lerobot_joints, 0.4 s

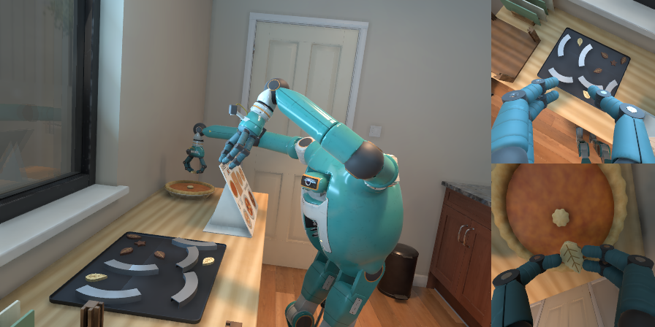R joints 68 85 -52 47 -86 88 -155, 472 -661 110, 6 0 -100, 69 -72 4, 27, tips 0 -24 129, 12 20 131, -12 20 131. L joints 98 66 -44 96 -105 100 -41, 577 242 345, 54 2 -84, 1 -100 -1, 44, tips 0 31 146, 12 -30 146, -12 -30 146. Torso joints 465. Base. Camera 852 1122 496, -35 -92 -17, -94 33 10
{"right_j1.pos": 68.0, "right_j2.pos": 84.7, "right_j3.pos": -52.4, "right_j4.pos": 46.5, "right_j5.pos": -85.5, "right_j6.pos": 88.0, "right_j7.pos": -155.1, "right_grip.pos": 21, "right_thumb_x.pos": 0.0, "right_thumb_y.pos": -24.1, "right_thumb_z.pos": 129.1, "right_index_x.pos": 11.5, "right_index_y.pos": 19.6, "right_index_z.pos": 130.5, "right_middle_x.pos": -11.5, "right_middle_y.pos": 20.1, "right_middle_z.pos": 130.8, "left_j1.pos": 97.7, "left_j2.pos": 66.0, "left_j3.pos": -44.0, "left_j4.pos": 96.3, "left_j5.pos": -104.5, "left_j6.pos": 99.5, "left_j7.pos": -41.3, "left_grip.pos": 35, "left_thumb_x.pos": 0.0, "left_thumb_y.pos": 31.1, "left_thumb_z.pos": 145.6, "left_index_x.pos": 11.5, "left_index_y.pos": -29.7, "left_index_z.pos": 146.5, "left_middle_x.pos": -11.5, "left_middle_y.pos": -29.7, "left_middle_z.pos": 146.5, "t1.pos": 464.6, "forward.pos": 0.0, "left.pos": 0.0, "turn_left.pos": 0.0}

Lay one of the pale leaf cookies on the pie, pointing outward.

{"right_j1.pos": 66.3, "right_j2.pos": 80.0, "right_j3.pos": -54.2, "right_j4.pos": 41.3, "right_j5.pos": -87.6, "right_j6.pos": 85.5, "right_j7.pos": -160.6, "right_grip.pos": 10, "right_thumb_x.pos": 0.0, "right_thumb_y.pos": -20.4, "right_thumb_z.pos": 127.6, "right_index_x.pos": 11.5, "right_index_y.pos": 15.9, "right_index_z.pos": 129.3, "right_middle_x.pos": -11.5, "right_middle_y.pos": 17.5, "right_middle_z.pos": 129.5, "left_j1.pos": 97.7, "left_j2.pos": 66.1, "left_j3.pos": -43.9, "left_j4.pos": 96.4, "left_j5.pos": -104.5, "left_j6.pos": 99.6, "left_j7.pos": -41.3, "left_grip.pos": 35, "left_thumb_x.pos": 0.0, "left_thumb_y.pos": 31.4, "left_thumb_z.pos": 145.7, "left_index_x.pos": 11.5, "left_index_y.pos": -30.0, "left_index_z.pos": 146.5, "left_middle_x.pos": -11.5, "left_middle_y.pos": -30.0, "left_middle_z.pos": 146.5, "t1.pos": 464.7, "forward.pos": 0.1, "left.pos": 0.1, "turn_left.pos": 0.0}
